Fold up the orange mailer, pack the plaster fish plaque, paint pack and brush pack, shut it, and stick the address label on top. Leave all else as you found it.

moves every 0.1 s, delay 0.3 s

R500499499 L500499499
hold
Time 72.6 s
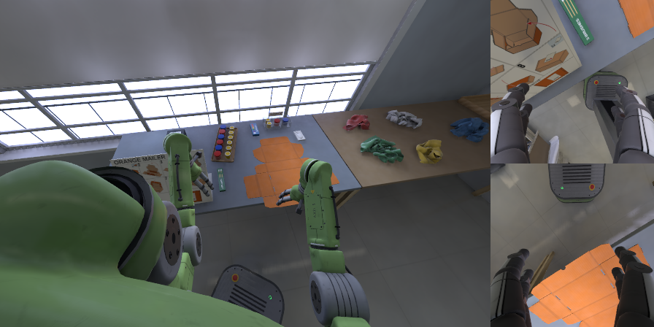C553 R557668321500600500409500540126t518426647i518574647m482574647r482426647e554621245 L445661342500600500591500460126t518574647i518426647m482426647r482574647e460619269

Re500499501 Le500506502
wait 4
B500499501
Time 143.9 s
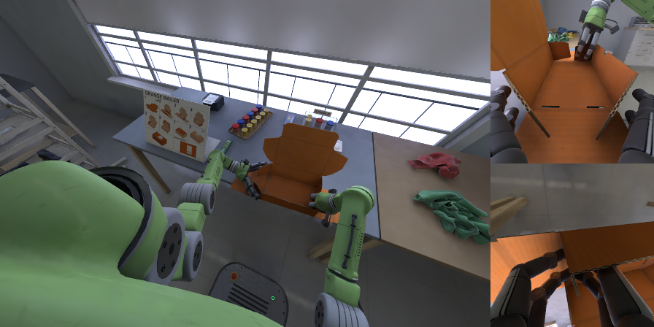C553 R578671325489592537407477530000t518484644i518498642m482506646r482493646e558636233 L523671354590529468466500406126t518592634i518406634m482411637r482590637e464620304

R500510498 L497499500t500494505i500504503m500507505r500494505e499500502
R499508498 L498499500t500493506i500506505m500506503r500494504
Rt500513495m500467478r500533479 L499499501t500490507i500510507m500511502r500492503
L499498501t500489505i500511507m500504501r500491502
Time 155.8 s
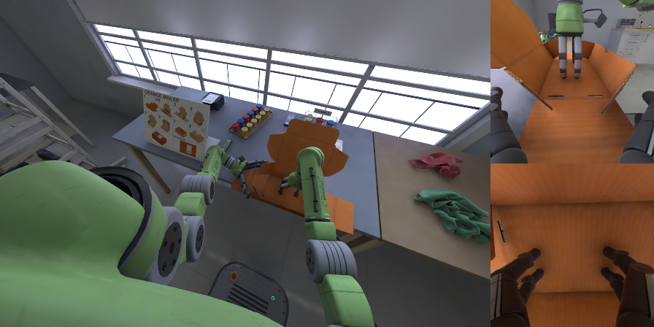C553 R558674339500600500408500538095t519444647i518555647m482555647r482444646e555621262 L519671355587526458457500410126t518601627i518399629m482398629r482602629e463620312

Rr500502501 L503500500500501500500
R501508497 L513500503499504499500
Rt499501500 L524500505499507499500
Ri500502501 L527499500499508499500
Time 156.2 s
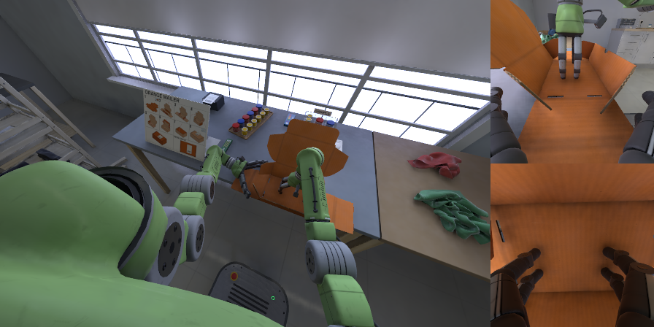C553 R558674340500600501408500538094t519444647i518555646m482555647r482443646e555621263 L519671356587526458457500410126t518601627i518399629m482398629r482602629e463620313

Rm500501500r500503501 L522499491500508500500
L510500483500506500500e507509489
L500500479
Rt501500500 L497501478500498500500
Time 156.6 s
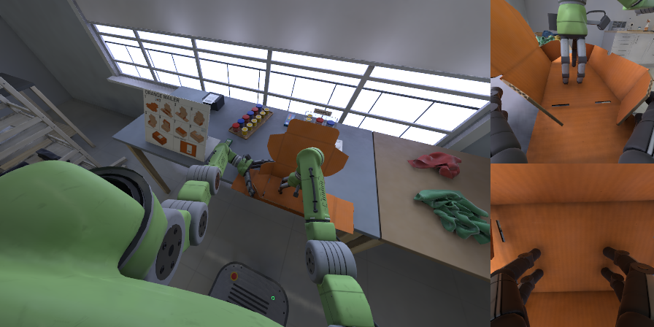C553 R559674340500600501408500538094t518445647i518555646m482555647r482443646e555621263 L527671356584524451449500414126t518601627i518399629m482398629r482602629e468616321

L499500481500494499500
Rr500503501 L505500487499490499500i500499499
Ri500502500 L509499494499487499500t500497502i500499500m500503502r500497502
Ri500502500 L507499501500490499500t500495504i500501500m500506503r500494503
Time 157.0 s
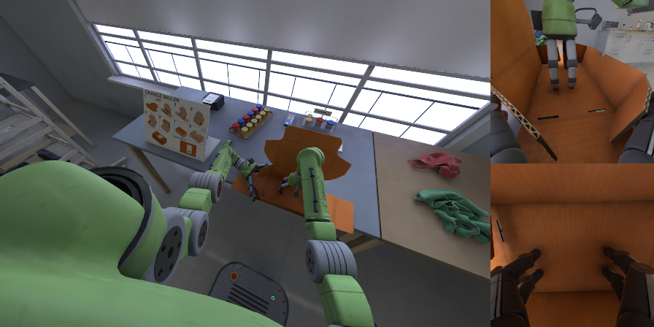C553 R559674340500600501408500538094t518445647i518555647m482556647r482444646e555621263 L528671349582524448446500416126t518601627i518398629m482398629r482602629e469621313

Rr500504501 L504499506500494499500i500502502m500505503
L502499507t500500499m500505503r500495503
Lt500497502i500506505m500504503r500496503
Rm500499500 Lt500495504i500509507m500506505r500495504
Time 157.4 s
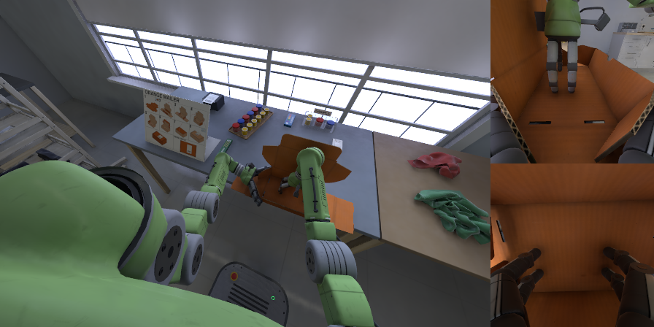C553 R559674340500600501408500538094t519445647i518555647m482556647r482444646e555621263 L531671347589523461460500409126t518599629i518396627m482401631r482599631e467627301

Lt500495504i500506505m500504503r500497503
L501500500t500496503i500504503m500504502r500495503
Lt500495503i500505503m500505502r500493504
hold
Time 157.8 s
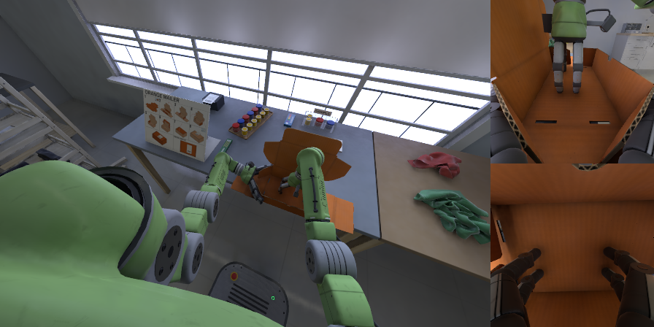C553 R559674340500600501408500538095t519445647i518556646m482556647r482444646e555621263 L531670349590522462461500408126t518597630i518401631m482407635r482594634e467626302

Rr500504502 Lm500504502r500493503
Lm500505503r500492504
Li500503502m500506503r500493504
Lt500498501i500506503m500503501r500495503
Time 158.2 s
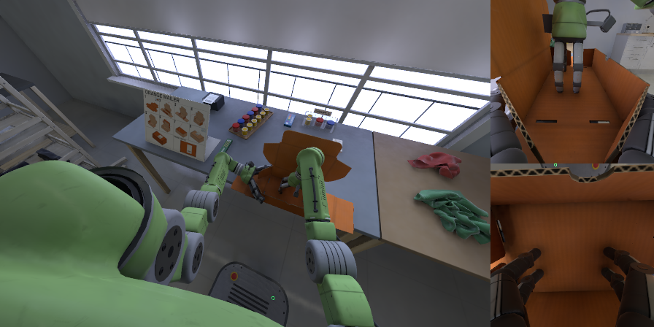C553 R559674340500600501408500538095t519445647i518556646m482556646r482444646e555621263 L531670349590522462461500408126t518592633i518404634m482412637r482592636e467626302

Lt500500501i500503502m500501500r500497502
Lt500502500i500499500m500498499r500499501
Rr500504501 Lt500502499i500496498m500497499r500500501
R500506497i500502501 Lt500502498m500496498r500501499
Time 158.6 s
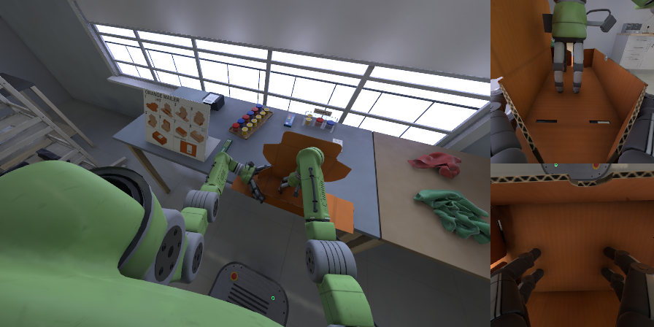C553 R559674340501600501408500538095t519445647i518556646m482555646r482444647e555621263 L531670349590522463462500408126t518591634i518407635m482413638r482591636e467626302

R501495496500500501500
R503480493502501502500t500502500i500498500m500497500r500504500 Li500501500
R509463490505501504500t500508500i500490500m500491500r500506499 Lt500498501i500504502m500502501r500496502
R517454485508501507500t500510500i500490499m500495500r500508499 Lt500497502i500505503m500504502r500495503
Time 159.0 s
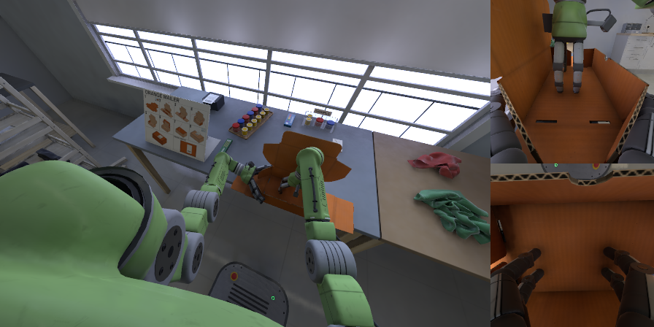C553 R559674340500600500408500538095t519445647i518556647m482555646r482444647e555621263 L531670349590522462461500408126t518593633i518404633m482410636r482593635e467626302

R526455481511502510500i500496500m500495500r500503500e514496477
R533460477512503512500t500499500i500496500m500496500r500503500e517498473 Lt500498502m500503501
R542472471511504514500t500498500m500496500r500502500e518500472 Lt500499501i500501501m500501501r500498501
R548483465509505516500t499500500e518501472 Lt500501500r500500501
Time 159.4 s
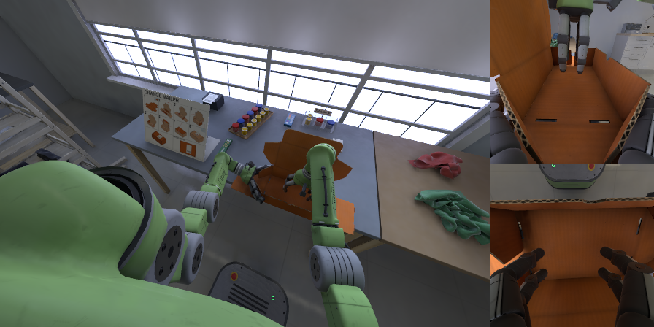C553 R562661336495600507408493539081t519452647i518549647m482549646r482452647e557618257 L531670348590522462461500408126t518592633i518405634m482410636r482591635e467626300

R550495462508506517500t500501500i500497500m500497500r500503500e517502472 Li500499499m500499500r500501500e500504499
R548502461507507516500t500507500i500489500m500489500r500511500e515501476 Li500499499
R544514460504508515500t500501500i500499500m500498500r500501500 Lm500498499
R540523461502508514500t500501500i500503500m500503500r500497500 Lt500501499m500499499
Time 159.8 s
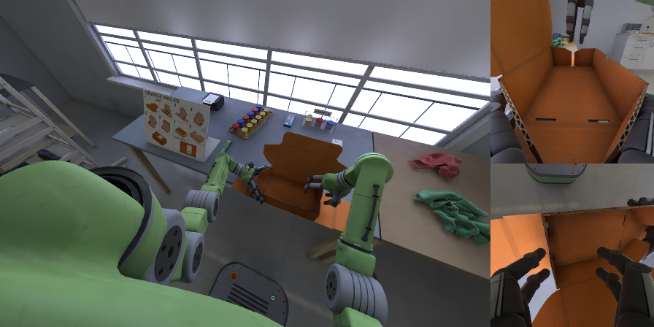C553 R577650325477594523414469541077t519452647i518546647m482546646r482455647e564620245 L531671348590522462461500408126t518592634i518406634m482411637r482591635e467627301

R538530461500508513500t500499500i500505500 Lm500499499r500500499
R537532461499508512500 Lm500499499
R536533461499508512500 Lr500501499
R533531464499508511500
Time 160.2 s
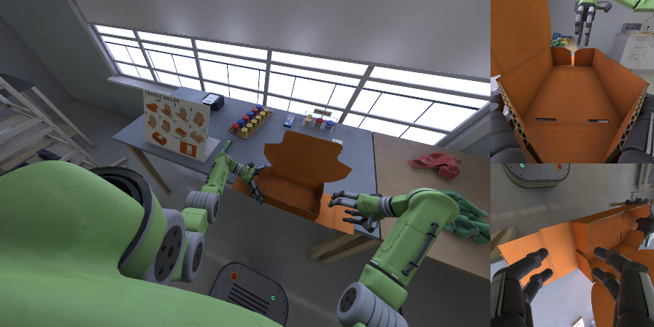C553 R596654310459585534429447547071t518456647i518542647m482542647r482458647e569621236 L531671348590522462461500408126t518593634i518405633m482409636r482592635e467628301

R521519476500505507500
hold
R499500499499500499500
hold
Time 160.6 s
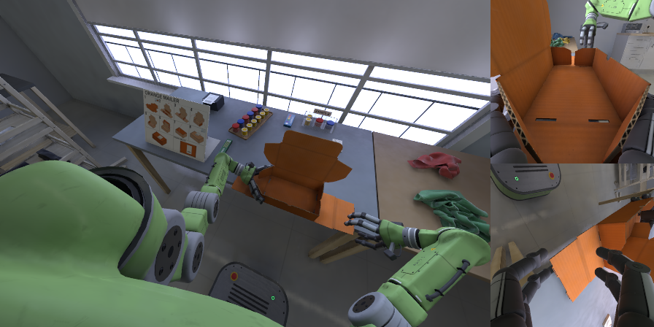C553 R610667295448577538446436554073t518455647i518545647m482545646r482455647e576623232 L531671348590523463462500408126t518594633i518405633m482408635r482592634e467628301

hold
Li500499500
R501502497501499500500
R505514483504496501500 Li500501500
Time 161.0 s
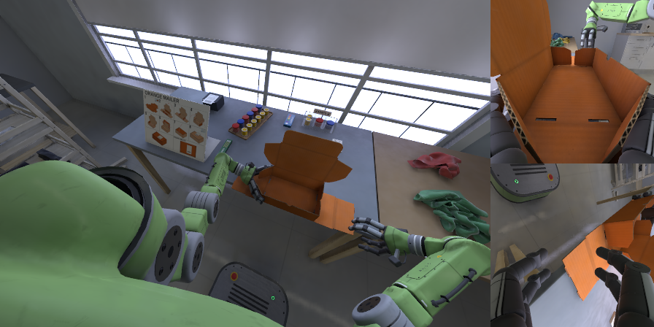C553 R612669293448576539447435555073t518455647i518545647m482545646r482455647e577623232 L531671348590522462462500408126t518594633i518405633m482408635r482593634e467628301

R510528469506492501500 Lt500499501i500504502m500501501r500498501
R512535464508490501500 Lt500498502i500504503m500502502r500497502
R510537467507490501500 Li500503502m500502501
R502541481505493501500 Li500502501r500499501
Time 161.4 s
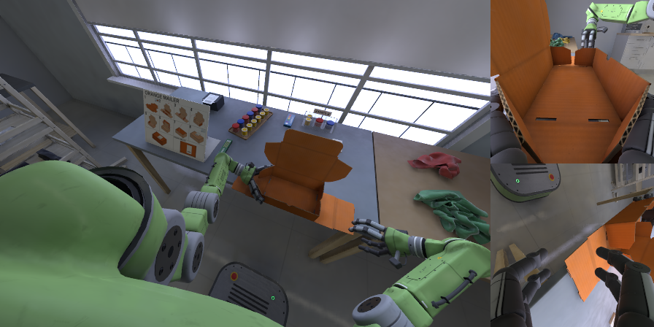C553 R613671290446575539446434553073t518455647i518545647m482545646r482455647e578624231 L531671348590522462462500408126t518594633i518403632m482408635r482593634e467628301

R495544498502495500500 Li500501500m500500499
R490543511500497499500 Lt500499500r500501500
R489535518500498499500 Lm500499499
R490520523500498499500
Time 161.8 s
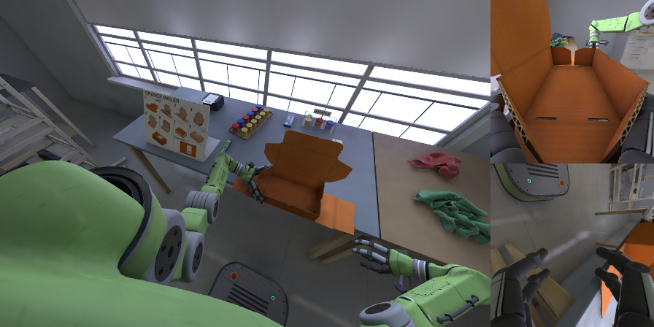C553 R617687278439569539442428538073t518455647i518545647m482545646r482455647e583629230 L531671348590523462461500408126t518593634i518406634m482410636r482591635e466628301

R493503526 Li500499500
R495488522 Lm500499500
R496477514500501499500
R498469506500501499500 Li500503502m500501501r500499501
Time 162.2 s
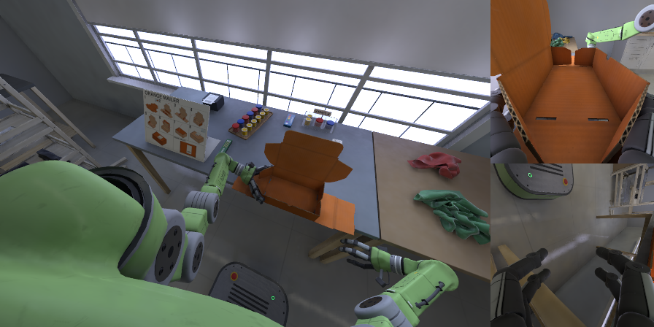C553 R613702284437569537441427535073t518455647i518545647m482545646r482455647e584635233 L531671348590523462462500408126t518593633i518406633m482410635r482592635e466628301

R498464502500500499500 Lt500499501i500505503m500503502r500497501
R497461501500500498500
R496458502501499498500 Li500503502
R494457505502498498500 Li500501501r500501500
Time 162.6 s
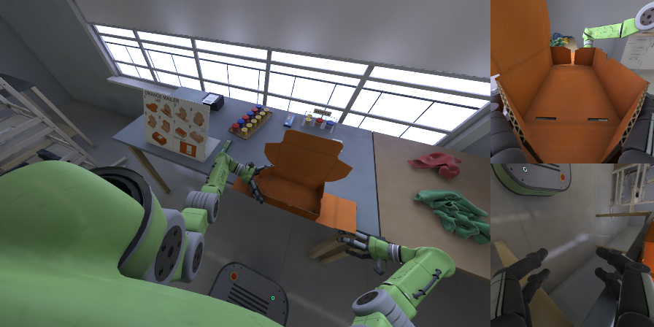C553 R611694291439570537440428536073t518455647i518545647m482545646r482455647e583633234 L531671348590523462462500408126t518593633i518404633m482409635r482592635e466628301

R490458508503497498500 Lm500499499
R486461513503496498500 Li500501500r500501499
R482464518503495499500
R479468523502494500500 Lm500499499
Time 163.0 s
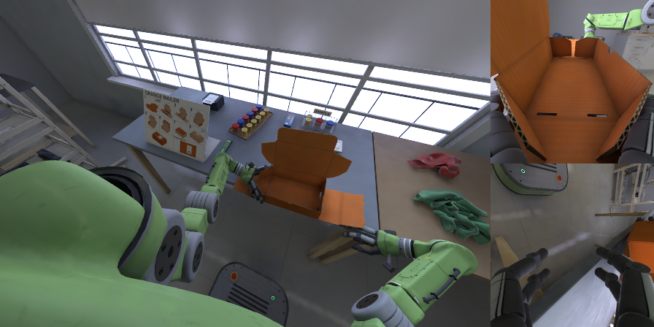C553 R610677292441572537437430534073t518455647i518545647m482545646r482455647e579627233 L531671348590522462461500408126t518593633i518406634m482411637r482590636e467627301

R477473526501494501500
R476478529500495502500 Li500499500
R475482531501496502500
R475488531502497501500
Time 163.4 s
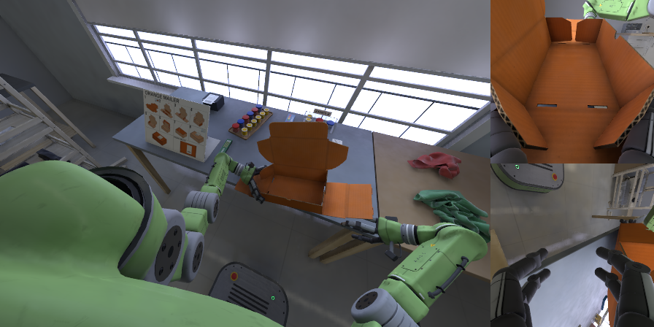C553 R603662300440572536433431528073t518455647i518545647m482545646r482455647e576620235 L531671348590522462461500408126t518593634i518407634m482410636r482591635e467627301

R475493528502499500500t500499500i500501500m500501501r500499500
R474498521502500499500m500502501
R473501515503500498500m500501500 Lt500499500
R475507510503500495500 Lt500499501
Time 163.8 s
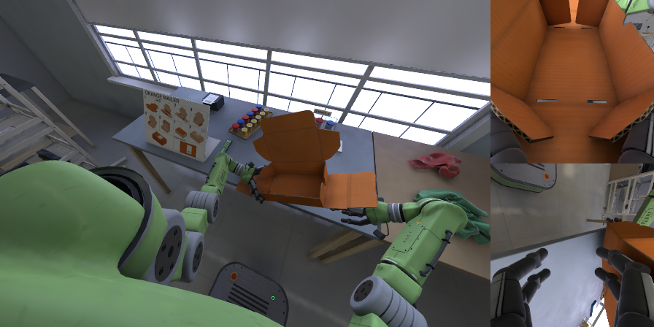C553 R593655312437570532433429523073t518455647i518545647m482545646r482455647e576618240 L531671348590522463462500408126t518593633i518403632m482409635r482591635e467627301

R477511508502501493500t500502500i500498500m500499500r500502500 Lr500500501
R481514506500502487500t500503500i500496500m500497500r500504500 Lt500497502i500505503m500502501r500498501
R485515504498503482500t500508499i500489499m500490499r500511499 Lt500497502
R490513502496504478500t500516497i500477496m500478496r500523496 Li500503502m500501501
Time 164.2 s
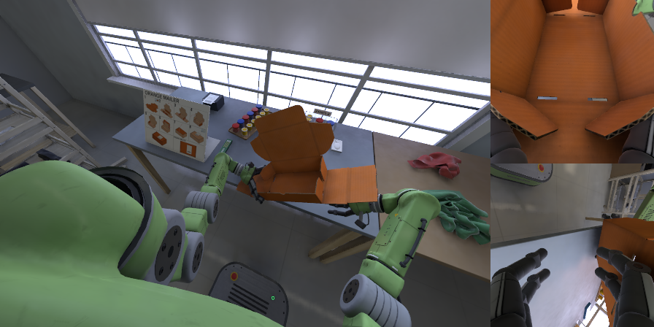C553 R582656320439571534431431521074t518455647i518545647m482545647r482455647e571622240 L531671348590522463462500408126t518595632i518403632m482409635r482592635e467627301

R493511501495504478500t500526495i500465491m500466491r500535491 Lt500498502r500499501
R496506500497503485500t500496501i500506501m500507501r500494501 Li500502501
Rm500517503 Lr500500501
Li500501501m500501501r500499501
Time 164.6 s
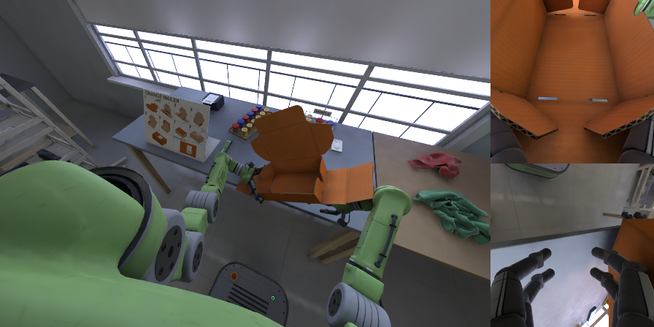C553 R577662322459584535418449525053t518464646i518533646m482533646r482467646e563627236 L530671349590522462461500408126t518595632i518404633m482409635r482591635e467627301

Lt501497502
Rt500499500
hold
R500500499
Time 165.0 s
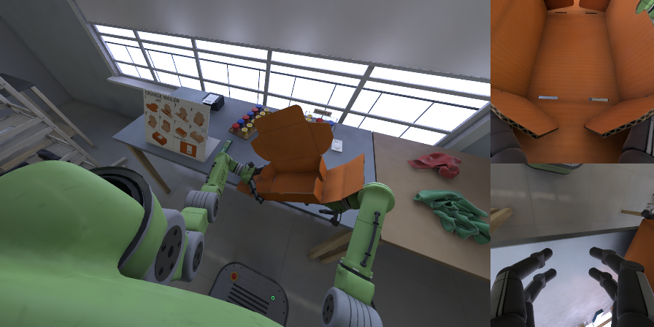C553 R576664322471590534412461528059t518461647i518536647m482537646r482464647e561628235 L531671348590522462461500408126t518596632i518405633m482408635r482594634e467627301

hold
hold
Lr500498501
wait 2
R510500494500500504500t500498500i500502500m500502500r500498500e504494500 Li500502501e501494502
R520500488501500509500
R525500486501501512500t500499500
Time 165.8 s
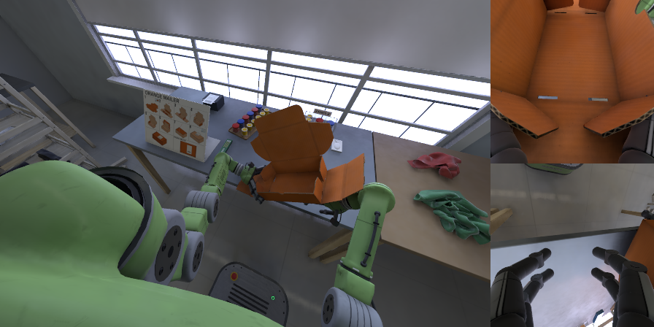C553 R576664322471590533412461528062t518461647i518539647m482539646r482461647e561628235 L531671348590523462461500408126t519595632i518403632m482408635r482593634e467627301

R524501485501501512500t500498500i500503500m500503500r500497500 Lt500498501
R524500485501501511500t500497500i500503500m500503500r500497500
R523501483501500510500
R523502481501500509500t500499500
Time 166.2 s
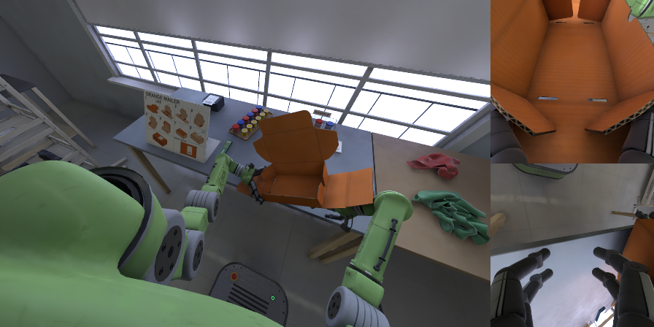C553 R584666318459585534419450528065t518459647i518541647m482540646r482459647e563627235 L531673348590523462461500408126t519594633i518405633m482408635r482593634e467627302

R523503480500501508500
R522504479500501508500m500502500
R522504479500500507500t500499500i500502500m500503500r500498500
R520506478500500505500m500503500
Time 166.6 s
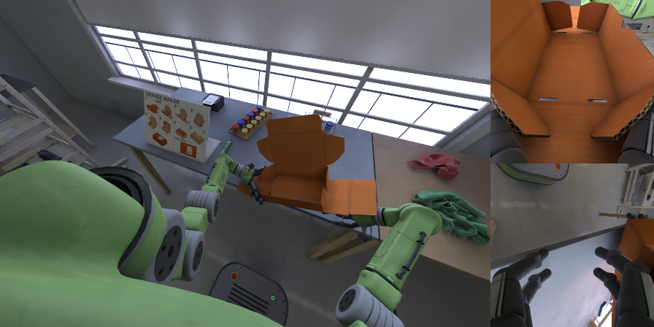C553 R593666311448577536427438528070t518456647i518543647m482542646r482457647e569625236 L531673348590523462461500408126t519593633i518405633m482408635r482592634e467627301

R518509479500501503500t500499500m500503500
R516512480499502502500
R515514480499502501500
R513516481499502500500
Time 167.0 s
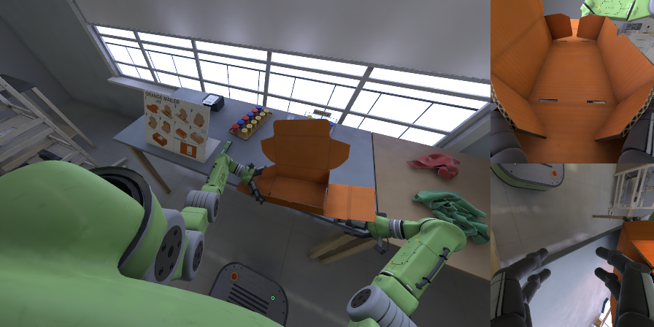C553 R602669302441572536433431529072t518456647i518544647m482545646r482456647e575623236 L531673348590523462462500408126t519593633i518405633m482409636r482592635e467627301

R511516484499502500500 Lm500498498r500502499
R508517489498502501500 Lm500500499r500500501
R505519493 Lm500498499r500501500
R503520496499501501500m500500501 Lm500500501r500499500
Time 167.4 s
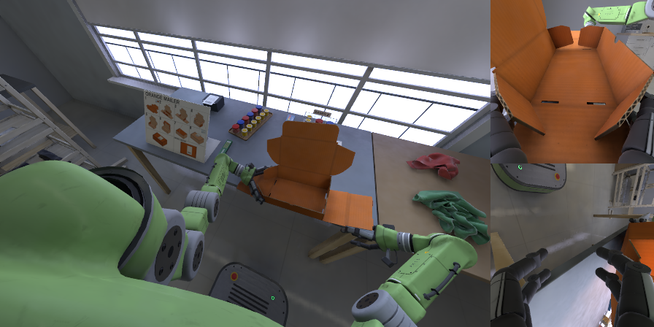C553 R608675295441571537435430531073t518455647i518545647m482546647r482456647e578624234 L531673348590523462461500408126t519593633i518405633m482409636r482592635e467627302

R503521497498501501500 Lm500498499r500500499
R503521497498502502500m500499500
R502519497
R501512497 Lt500501499m500499499r500502499
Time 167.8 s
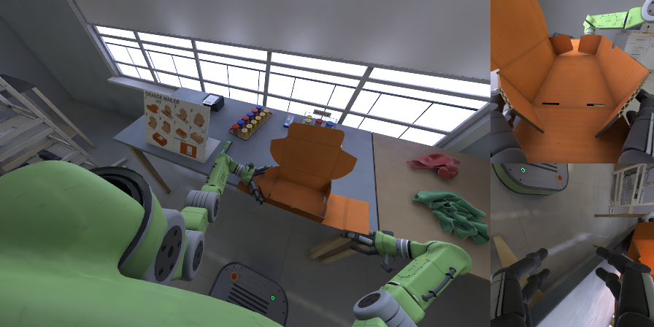C553 R610683292440571537438429534073t518455647i518545647m482546647r482455647e580627234 L531673348590523462462500408126t519593633i518405633m482408635r482592635e467627302

hold
hold
hold
R499499500
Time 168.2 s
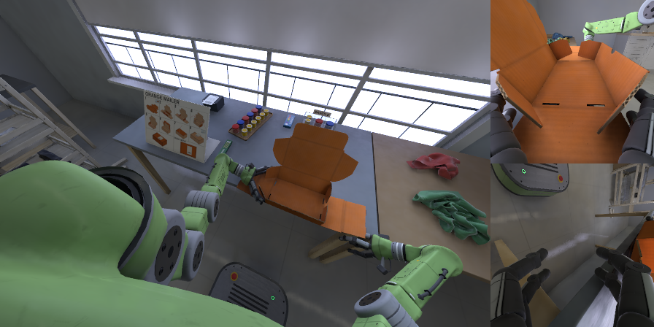C553 R611690291439570537439429535073t518455647i518545647m482545647r482455647e582629234 L531673348590523462462500408126t519593633i518405633m482407634r482593634e466627302

hold
R499499501
hold
Rm500500499
hold
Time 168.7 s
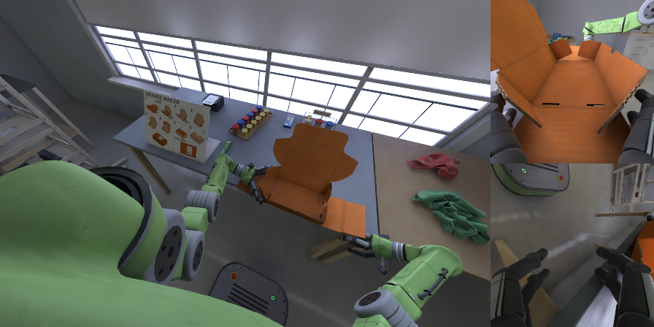C553 R611690291439570537439429536073t518455647i518545647m482545647r482455647e582629234 L531673348590523462461500408126t519594633i518405633m482407634r482594634e467627302

hold
R501506496500501501500 L488497504502502503500
R503512493m500501500 L478495509504504506500t500499502i500503502m500503503r500497502
R504515492500501500500 L476490511508505507500t500493506i500509506m500509506r500491506
R505515493500501500500m500501501 L479487508513505506500t500488509i500512509m500512509r500488509
R504515492500502500500 L483483504520506506500t500487509i500511508m500512508r500488509
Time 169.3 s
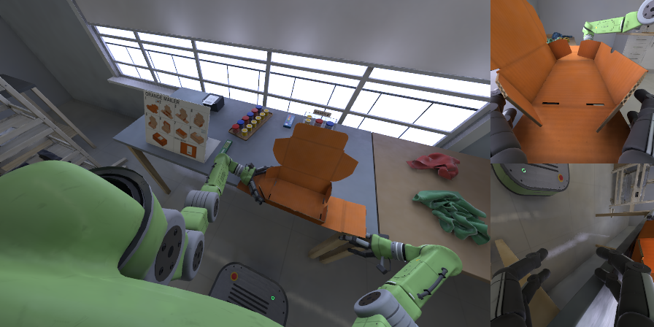C553 R612691291439570537440429536073t518455647i518545647m482544646r482455647e583630234 L529673349589524462461500408126t519594633i518406633m482407634r482594634e466627302

R504514492 L487479501524507506500t500489507i500513508m500512507r500488507
R504515492500501500500m500499500 L489477499527508506500t500490505i500515505m500514504r500486505
R505514493500501500500 L490477499527508505500t500492503i500514504m500513503r500486503
R502509495 L491478499527508505500t500493501i500510501m500510501r500489501
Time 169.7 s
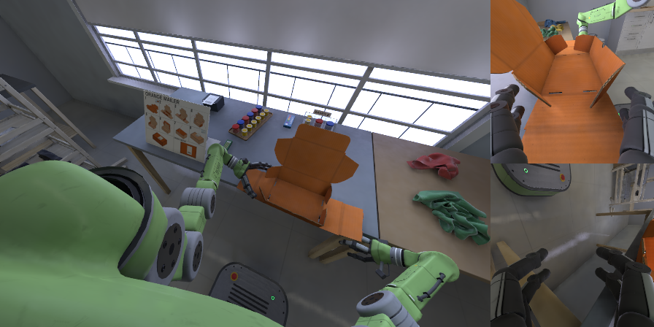C553 R614697288439570538441428537073t518455647i518545647m482546647r482455647e585631234 L520668352584539462454513412126t519583641i518416641m482418642r482583642e464624301

L492478499527509505500t500495500i500511500m500511500r500489500
L499481497525511506500t500495500i500512500m500511500r500489500
L507484495522514507500t500493500i500505500m500504500r500496500
L517488493520517509500t500490500i500504500m500503500r500496500
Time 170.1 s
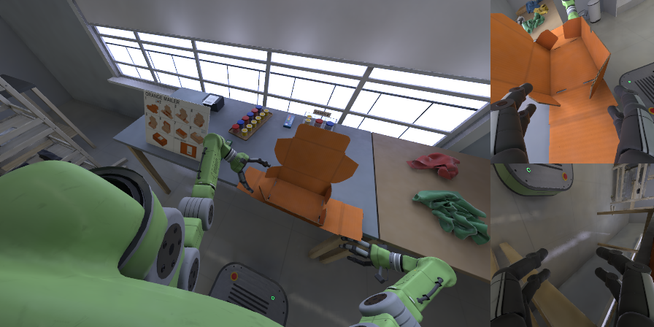C553 R615703286439569539442428538073t518455647i518545647m482545647r482455647e587633234 L516660353576560473443540428122t519571647i518433647m482434647r482566647e464624293

L523490491519519510500t500493500i500501500m500501500r500499500
L527490490519520510500t500499501i500509501m500509501r500491501
L527490489518520510500t500501500i500501500m500501500r500499500
Re500499500 L527491489518520510500t500499500i500501500m500501500r500499500e518502501
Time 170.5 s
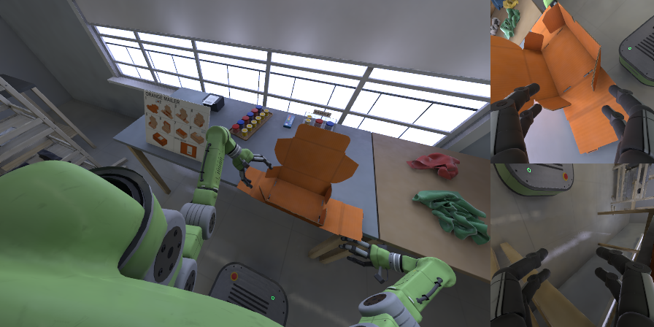C553 R615703286439569539442428538073t518455647i518545647m482545647r482455647e587633234 L518653352564575482426552457103t519562647i518442647m482442647r482558647e467624289

L526491489518519510500t500491500i500508500m500508500r500492500
L526494489517519511500t500497500i500498500m500498500r500502500
L527498489515518512500t500499500
L529508488511517515500
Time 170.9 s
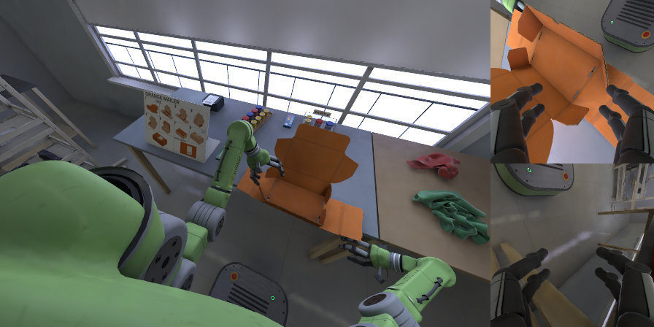C553 R615703286440570539442428538073t518455647i518545647m482545647r482455647e586632234 L529650348547587488412547494097t519559647i518446647m482446647r482554647e473623289

L530518487507515519500
L531525487505514521500e535488503
Re500502500 L529526487504512521500e535485502
L517516491502507513500e522491501
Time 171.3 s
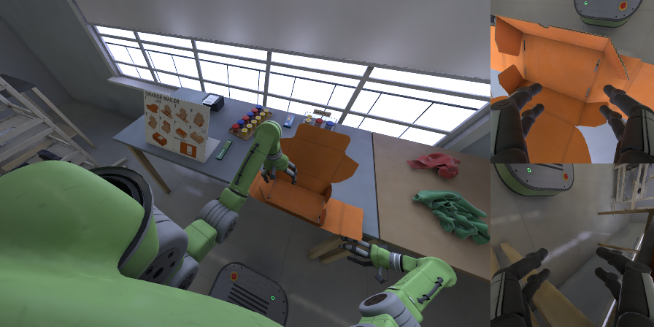C553 R615703286439570539442428538073t518455647i518545647m482545647r482455647e586632234 L540650344527596497408527527095t519555647i518445647m482445647r482555647e483623289

L505506496
hold
L497499499501500499500
hold
